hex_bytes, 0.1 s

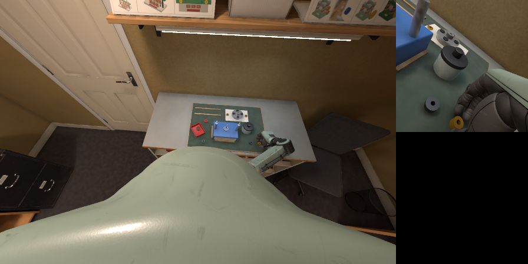R 448 876 384, 0 100 0, 9 0 100, 24, tips 20 34 149, 30 78 150, 8 77 150, -13 48 80. Camera 915, 0 88 47, 100 0 0

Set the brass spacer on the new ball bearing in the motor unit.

80480380C800800800DBF8008008008007E58018007E4801800800800
